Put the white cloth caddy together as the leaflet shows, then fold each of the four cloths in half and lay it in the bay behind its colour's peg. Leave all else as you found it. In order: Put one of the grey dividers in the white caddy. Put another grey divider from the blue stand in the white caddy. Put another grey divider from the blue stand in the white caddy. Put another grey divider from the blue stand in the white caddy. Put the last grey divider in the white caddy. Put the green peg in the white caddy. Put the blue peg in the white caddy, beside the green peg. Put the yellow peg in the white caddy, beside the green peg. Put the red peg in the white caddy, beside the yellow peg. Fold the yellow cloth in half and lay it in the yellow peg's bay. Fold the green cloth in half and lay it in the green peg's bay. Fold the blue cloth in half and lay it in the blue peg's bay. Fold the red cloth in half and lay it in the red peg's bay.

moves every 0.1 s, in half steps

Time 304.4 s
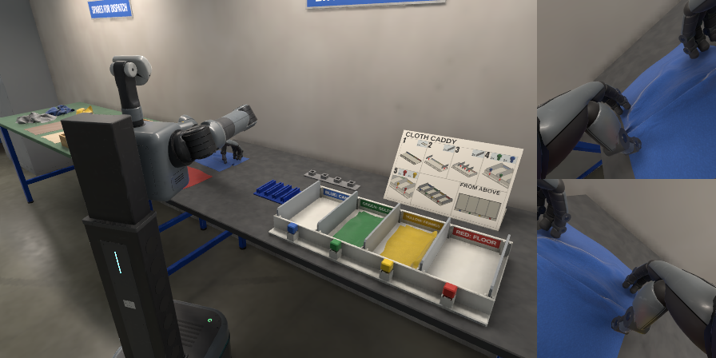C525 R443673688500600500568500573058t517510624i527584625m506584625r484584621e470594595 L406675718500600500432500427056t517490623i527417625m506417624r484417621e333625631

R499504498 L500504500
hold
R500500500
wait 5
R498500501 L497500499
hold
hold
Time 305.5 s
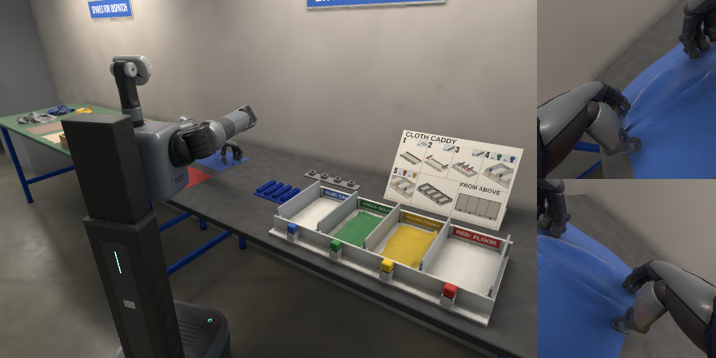C525 R443674688500600500568500573058t517510624i527584625m506584625r484584621e470595595 L406675718500600500432500427056t517490623i527417625m506417624r484417621e332626631

hold
R499502498 L502502499
R499508498 L502508499
R500512500 L500512500
R500514500 L500516500
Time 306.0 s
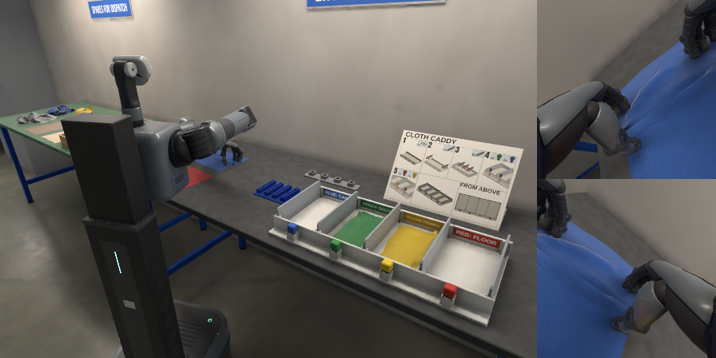C525 R443676688500600500568500573058t517510624i527584625m506584625r484584621e470595595 L406677718500600500432500427056t517490623i527417625m506417624r484417621e333626631

R500512500 L500514500
R502510499 L500508500
L500510500
hold
R500510500 Lm500500501
hold
Lt500500501
Lm500500501
Ri500501500
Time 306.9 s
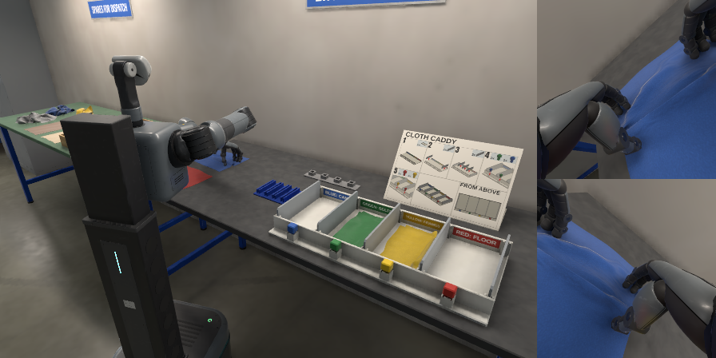C525 R443676688500600501568499573058t517510624i527584625m506584624r484584621e469596596 L406678718501600501432501427056t517490624i527417625m506417625r484417621e333627630

hold
Rt501500500
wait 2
Rt500505500i500495500m500495500r500495500 Lt500496500i500504500m500505500r500505500
Rt500510500i499490500m500489500r501490500 Lt500491500i499510500m500511500r501511500
Rt500512500i499488500m500488500r501488500 Lt500489500i499512500m500512500r501512500
Rt500511500i499488500m500501500r501488500 Li499512500m500499500r501512500
Rt501511500i499487500r501488500 Lt501489499i499512499
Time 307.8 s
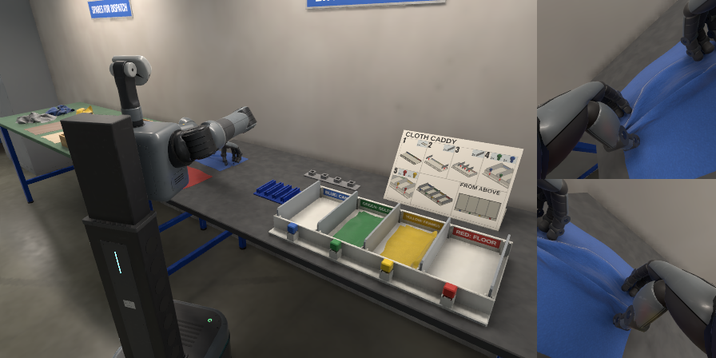C525 R443676688500600501568499574043t516517624i526575625m506576625r485572621e469596596 L406678718501600501432501427041t516483624i526429625m506422625r485430621e334627630

R502512499t501511500i500499500r500494500 Lt501488499i499507499r500505500
Ri500498499m500499500 L498510501t501487500i500505500r500504500
Rt501510497i499488497m500492499r500502500 Lt501488498i500505499m500505500r500499500
R502512499t502522492i498480495m500488498 Lt503476493i499514496m500512498r500501500
Rt504532487i498477493m500487497 Lt504465486i498520492m500517497r500502500
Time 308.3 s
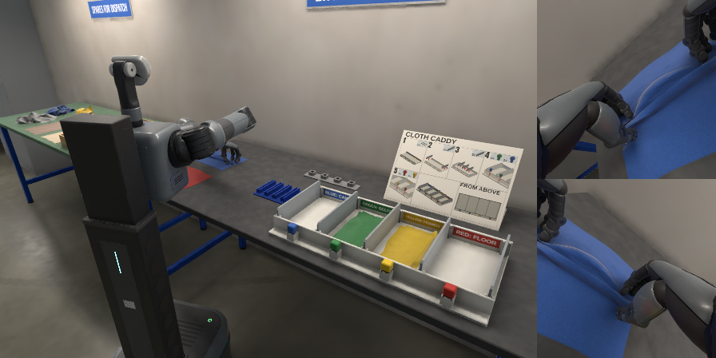C525 R443676688500600501568500574020t517533622i525562623m506576624r486567621e469597596 L406678717500600500432501427020t517468622i525442623m506421624r486435621e333627630

Rm500489498r500499500 L499508503t503474489
Rt502515494i499489497m500491499r500497500 Li499514494m500510498r500503500
Rt502515494i499487496m500493500r500496500 L496506499t503481492i499515494m500506499r500504500
R499508498t502515493i499485495m500494499r500495500 Lt503483493i499516495r500504500
Rt502514494m500494499r500495500 L496508501t502487495i499515495m500503500r500504500
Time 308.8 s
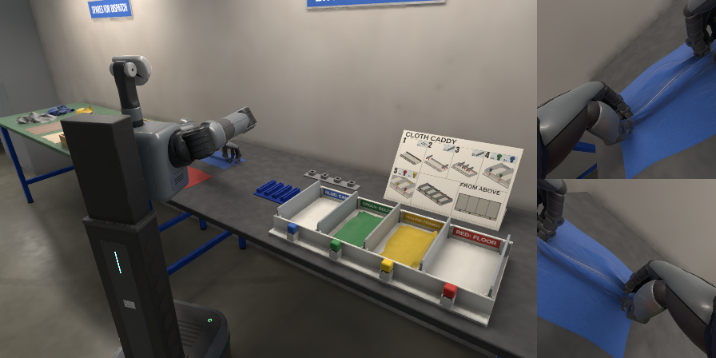C525 R443676688500600501568499574001t518545619i525558623m506566623r486563621e469597596 L406678717501600500432501427002t517458620i524444624m506435622r486440621e334627630

Rt502511496i499487496r500496500 Lt502490497i499513496r500504500
R499512498t501507498i499489497m500498500r500497500 Lt501495499i499510497m500501501
Rt501504500i499491498r500498500 Lt501498500i499508498m500500501r500502500
R499512498t501500501i499493499m500500501r500498500 Lt501500501i499507499r500502500
R499512498t501498501i500495499m500501501 Lt501501501i500506499
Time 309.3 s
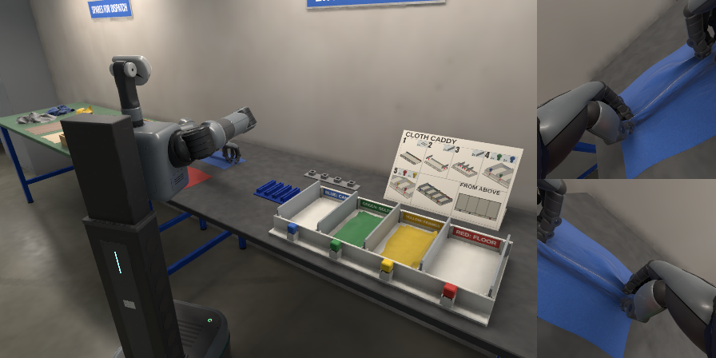C525 R443676688500600501568499573001t517543620i524557624m506564623r486558621e469597596 L406678718501600500432501427004t517461622i524445625m506436624r487445621e333627630

R499512498t500497501r500498500 Lt500501501i500505499r500502500
Rt500496501i500497499 Lt500501501
Rt500496502 Lm500500501
Rt500496502i500498500m500501501 Lt500501500r500501500
Rt500497501i500499500 Lr500502500
Rr500499500
hold
Ri500498500 Lt501499500
R499510498t501509497i499493498m500497499 L497510499t501489497i499510497m500503499
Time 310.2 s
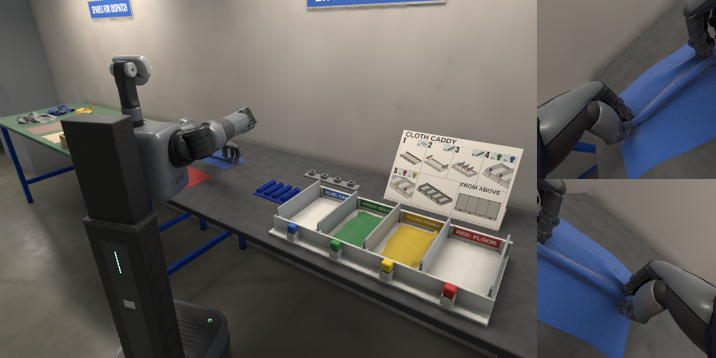C525 R443676688500600501568499573007t517537623i524556625m506565624r487556621e469597596 L406678718501600501432501427006t517464623i524446625m506436624r487448621e333627630

R499508498t502521492i499487495m500494498 Lt503478492i499516494m500507498
Rt504529486i498481491m500491497 L496508499t504469485i498522489m500509496
R499508496 L496508499t505469485i498523489m500508497r500501500
Ri498481491r500499500 Lm500507497
R499506498t505524487i498480491m500495498r500498500 L496506501i498524489
Li498525489r500501500
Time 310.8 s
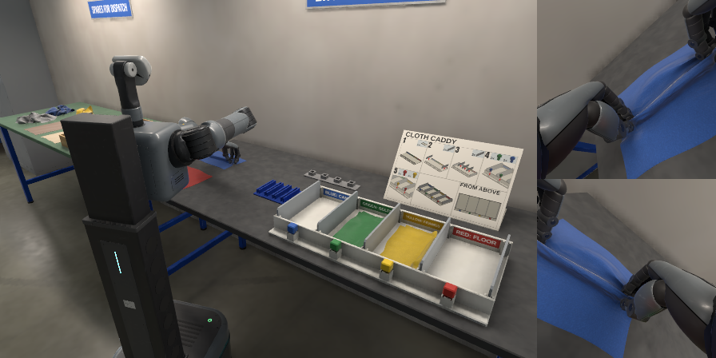C525 R443676688500600501568499573000t516544620i524555625m506560623r487554621e469596596 L406677717501600500432501427000t516460622i524446626m506441623r487450621e333627630

Rt505525488i498479491m500494498 Lt505470484i498525488m500507497
Li498525488r500501500
Rt505525487r500499500
Rt505526487i498478490m500493498r500498500
Ri498477490
Rm500493497 L496506501
Rt505527486m500493497
Ri498476490r500499500
